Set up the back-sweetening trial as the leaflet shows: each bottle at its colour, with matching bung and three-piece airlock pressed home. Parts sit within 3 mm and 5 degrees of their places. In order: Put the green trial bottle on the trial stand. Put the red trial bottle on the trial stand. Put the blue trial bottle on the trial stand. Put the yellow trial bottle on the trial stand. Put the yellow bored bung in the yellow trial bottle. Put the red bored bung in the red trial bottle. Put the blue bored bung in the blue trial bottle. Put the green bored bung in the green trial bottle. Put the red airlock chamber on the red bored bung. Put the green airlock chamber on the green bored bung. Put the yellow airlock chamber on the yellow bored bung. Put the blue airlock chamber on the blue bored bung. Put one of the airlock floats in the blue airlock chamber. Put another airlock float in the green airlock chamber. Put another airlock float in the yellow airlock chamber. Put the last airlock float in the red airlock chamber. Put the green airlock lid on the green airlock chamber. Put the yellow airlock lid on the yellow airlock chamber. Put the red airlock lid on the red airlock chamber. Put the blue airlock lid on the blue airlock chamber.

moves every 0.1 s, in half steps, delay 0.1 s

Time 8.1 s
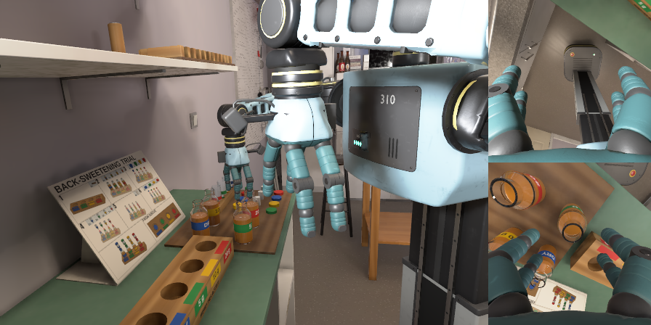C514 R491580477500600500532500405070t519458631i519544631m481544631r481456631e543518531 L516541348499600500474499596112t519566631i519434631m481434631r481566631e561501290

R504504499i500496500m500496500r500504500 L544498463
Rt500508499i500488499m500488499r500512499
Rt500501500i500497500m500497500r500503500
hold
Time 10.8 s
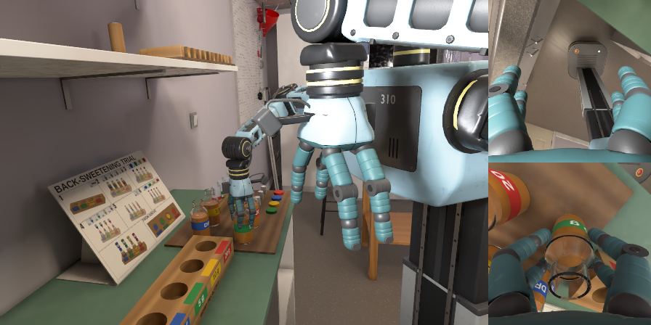C514 R492603476500600500532500405043t519470631i519529632m481529632r481472632e538520530 L524541342500600500474500596112t519566631i519434631m481434631r481566631e572504285

R502492500t500518495i500474491m500474491r500525491
R502478500t500518495i500473491m500473491r500526491
R498458492
R492440477
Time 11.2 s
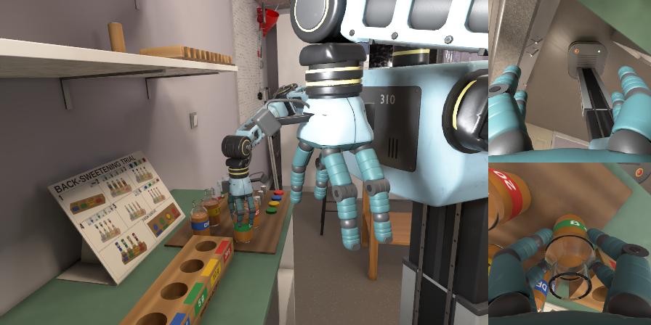C514 R491601476500600500532500405038t519473630i519527631m481527631r481474631e538520530 L523541342500600500474500596112t519566631i519434631m481434631r481566631e572504285

R479426453
R466422429
R455428407
R449440392e390504446
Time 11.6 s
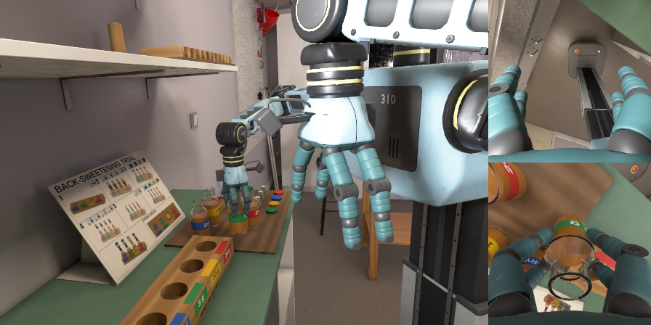C514 R488590468500600500532500405038t519473630i519527631m481527631r481474631e534520529 L524541342500600500474500596112t519566631i519434631m481434631r481566631e572504285

R447454382e380498429
R446468378
R445480376
R443488375 L504498499
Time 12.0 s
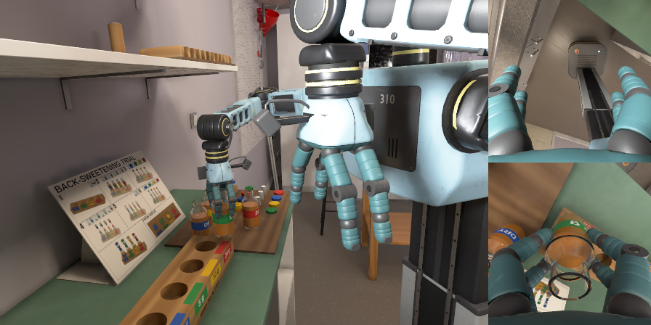C514 R478583450501600501532501405038t519473630i519527631m481527631r481474631e516520518 L523541342500600500474500596112t519566631i519434631m481434631r481566631e572504285

R443492375
R443494375
R443496375
R443498375
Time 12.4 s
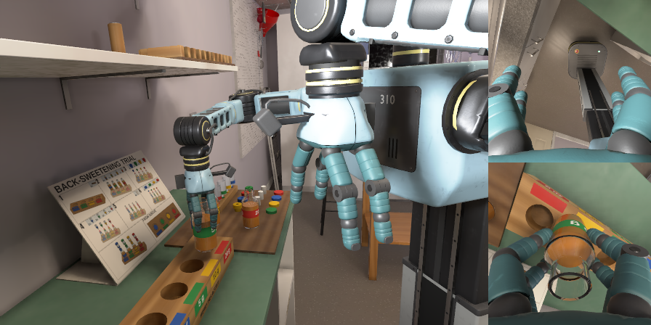C514 R468582429501600501532501405038t519473630i519527631m481527631r481474631e500521501 L523541342500600500474500596112t519566631i519434631m481434631r481566631e572504285

R446502380
R450508389
R457514404
R465516423
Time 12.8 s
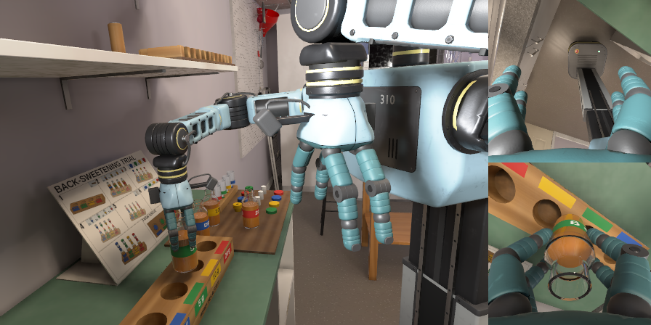C514 R459583410501600501532501405038t519473630i519527631m481527631r481474631e491522481 L523541341500600500474500596112t519566631i519434631m481434631r481566631e572504285

R476514448
R486508472
hold
hold
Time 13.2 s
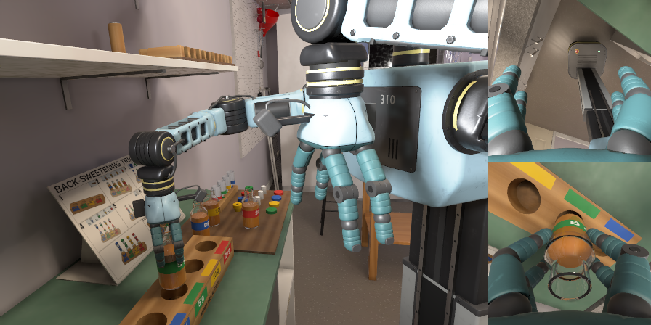C514 R455585401501600501532501405038t519473630i519527631m481527631r481474631e489523469 L523541341500600500474500596112t519566631i519434631m481434631r481566631e572504285

hold
hold
hold
hold
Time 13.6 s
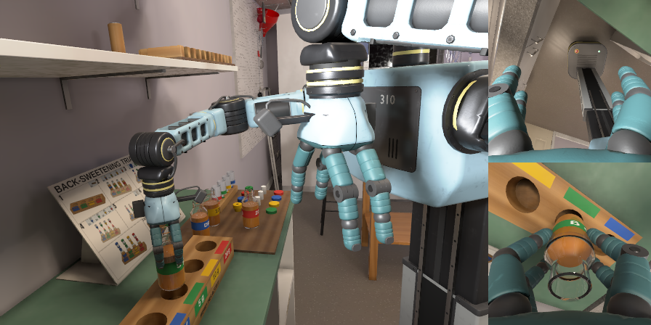C514 R455585401500600500532500405038t519473630i519527631m481527631r481474631e489524469 L524541341500600500474500596112t519566631i519434631m481434631r481566631e572504285

hold
R501498504
hold
hold
